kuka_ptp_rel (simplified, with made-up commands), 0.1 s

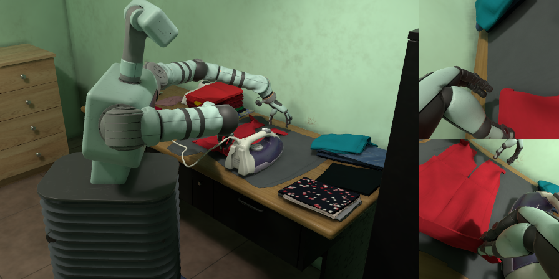R joints 103 -7 -91 77 -147 69 -103, 352 285 53, -16 14 -98, 86 50 -7, 0, tips 12 36 105, 19 44 106, 4 40 105. L joints 58 76 -58 62 106 -46 -3, 607 534 49, -3 11 -99, -99 15 4, 61, tips 13 -3 105, 18 -76 106, 3 -77 105. Torso joints 182. Camera 331 -1213 788, -2 91 -42, 100 2 -1

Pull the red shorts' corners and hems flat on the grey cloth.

L: PTP_REL {A1 0.13, A2 1.19, A3 -1.52, A4 2.43, A5 -4.29, A6 1.30, A7 7.39}
L: GRIP(59.8)
L: SET_thumb({thumb_x 0.0, thumb_y 6.5, thumb_z -0.7})
L: SET_index({index_x 0.0, index_y -5.4, index_z -0.7})
L: SET_middle({middle_x 0.0, middle_y -2.9, middle_z 0.7})
